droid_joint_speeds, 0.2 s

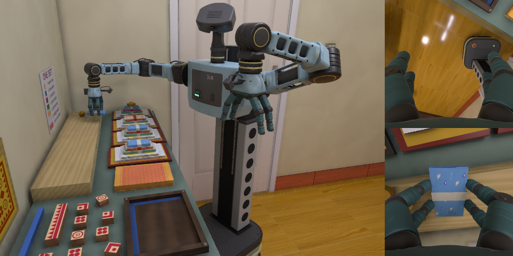R joints 78 86 -75 90 89 -92 -53, 427 -519 53, 1 -1 -100, 55 83 0, 48, tips 19 -32 131, 19 32 131, -19 32 131, -19 -32 131. L joints 11 112 9 103 -63 104 -75, 367 434 236, 0 0 -100, 0 -100 0, 112, tips 19 66 131, 19 -66 131, -19 -66 131, -19 66 131. Torso joints 622. Base. Camera 933 882 472, -60 -72 -34, -77 64 1

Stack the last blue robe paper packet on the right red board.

[-0.09, 0.83, -0.04, 1.15, 0.18, 0.19, 0.12, 0.71, 0.000, 0.000, 0.000, 0.000, 0.000, 0.000, 0.000, 0.000, 0.000, 0.000, 0.000, 0.000, -0.02, 0.01, 0.01, -0.01, 0.00, -0.01, 0.00, 0.00, 0.000, 0.000, 0.000, 0.000, 0.000, 0.000, 0.000, 0.000, 0.000, 0.000, 0.000, 0.000, -0.001, 0.000, 0.000, 0.00]
